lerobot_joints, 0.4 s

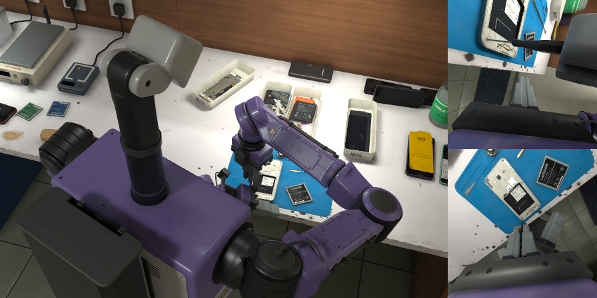R joints 75 22 101 110 35 124 53, 393 0 95, 0 0 -100, -17 -99 0, 7. L joints 8 27 120 129 -16 58 93, 370 -87 33, 57 -67 -47, 23 -42 88, 0. Torso joints 614. Base. Camera -346 -445 1165, 54 39 -75, 58 -81 0
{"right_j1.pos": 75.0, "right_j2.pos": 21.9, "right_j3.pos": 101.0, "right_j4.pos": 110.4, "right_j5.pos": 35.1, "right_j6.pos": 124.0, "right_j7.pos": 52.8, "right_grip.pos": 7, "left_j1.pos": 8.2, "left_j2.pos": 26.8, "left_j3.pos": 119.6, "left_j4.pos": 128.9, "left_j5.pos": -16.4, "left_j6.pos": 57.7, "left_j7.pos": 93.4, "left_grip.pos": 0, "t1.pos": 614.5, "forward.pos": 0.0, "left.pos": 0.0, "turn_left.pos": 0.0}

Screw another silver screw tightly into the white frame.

{"right_j1.pos": 65.5, "right_j2.pos": 19.4, "right_j3.pos": 109.2, "right_j4.pos": 109.8, "right_j5.pos": 19.9, "right_j6.pos": 136.3, "right_j7.pos": 104.1, "right_grip.pos": 0, "left_j1.pos": 8.5, "left_j2.pos": 26.8, "left_j3.pos": 119.7, "left_j4.pos": 129.0, "left_j5.pos": -16.2, "left_j6.pos": 58.1, "left_j7.pos": 93.3, "left_grip.pos": 0, "t1.pos": 612.4, "forward.pos": 0.0, "left.pos": 0.0, "turn_left.pos": 0.0}
